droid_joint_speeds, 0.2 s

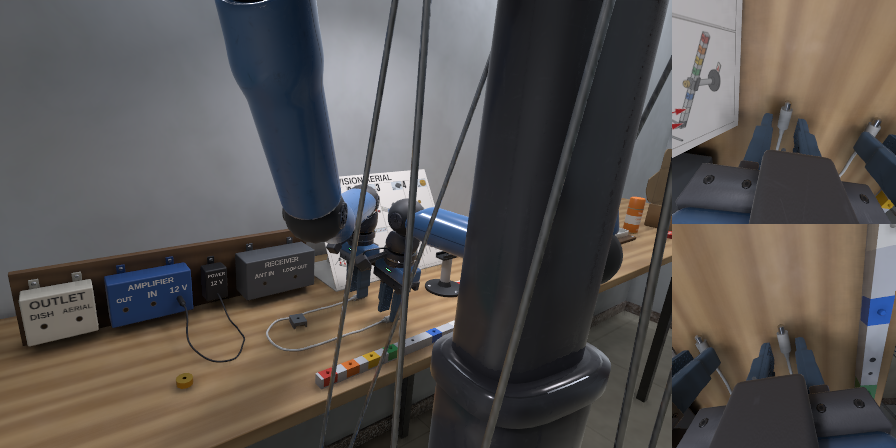R joints -18 -22 115 -1 -87 101, 315 -144 881, 12 1 -99, -99 -12 -12, 30. L joints -44 24 63 0 -87 -39, 437 -130 879, 0 0 -100, -99 -13 0, 30. Torso joints 807. Base. Camera -369 349 1333, 85 -44 -30, -45 -89 4

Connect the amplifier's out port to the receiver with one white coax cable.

[-0.01, 0.03, -0.19, -0.01, 0.16, 0.05, 0.68, 0.00, 0.01, -0.20, 0.01, 0.23, -0.05, 0.69, 0.000, 0.000, 0.000, 0.00]
